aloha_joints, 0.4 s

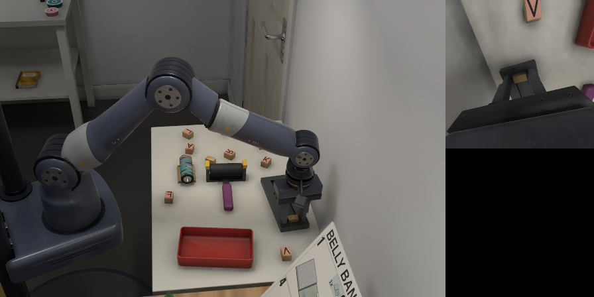R joints 32 54 58 0 68 -106, 552 -303 29, 0 1 -100, -96 27 0, 39. Torso joints 416. Base. Camera -64 -1048 1000, 37 69 -62, 88 -47 1
[0.554, 0.948, 1.008, 0.007, 1.191, -1.852, 0.35, 0.416, 0.000, 0.000, 0.000]

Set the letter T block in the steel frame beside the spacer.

[0.486, 0.867, 1.012, 0.008, 1.268, -1.606, 0.35, 0.416, 0.000, 0.000, 0.000]
